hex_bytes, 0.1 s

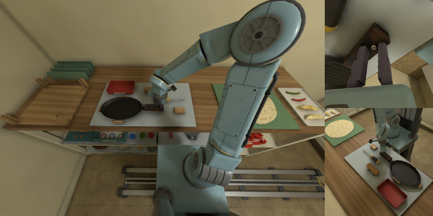R -9 514 360, -1 100 0, 78 1 -62, 17. Camera 590, 0 83 56, 100 0 0

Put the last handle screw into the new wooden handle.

7EE8017FE7FE801AB0C1C
